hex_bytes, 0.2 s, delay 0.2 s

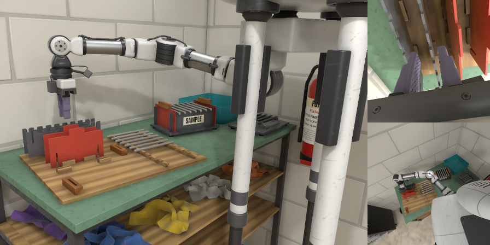R -393 260 1045, 0 100 0, 65 0 -76, 26. Base. Camera 413, 1 26 97, 100 -2 0

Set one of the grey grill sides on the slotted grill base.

8087F78EB800800800C2A800800800
